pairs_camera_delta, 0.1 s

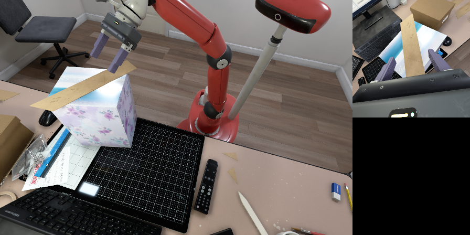R -210 -165 482, -58 80 18, -71 -60 37, 82. Camera 628, 7 -58 -81

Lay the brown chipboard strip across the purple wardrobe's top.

position x=+22 y=-28 z=-4 rotation rx=-2.0 ry=-1.9 rz=+1.2
